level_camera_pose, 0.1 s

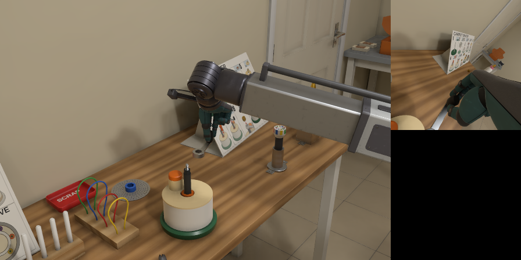R 30 524 1044, -3 100 1, 30 -1 96, 14, tips 15 33 122, 24 62 122, 7 61 122, -8 28 66, -17 31 57. Base. Camera 1635, -1 44 90, 100 2 0
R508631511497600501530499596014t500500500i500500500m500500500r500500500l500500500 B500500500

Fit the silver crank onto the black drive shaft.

R502633506497600501539500592000t501515495i499494499m500493497r500500499l501499502
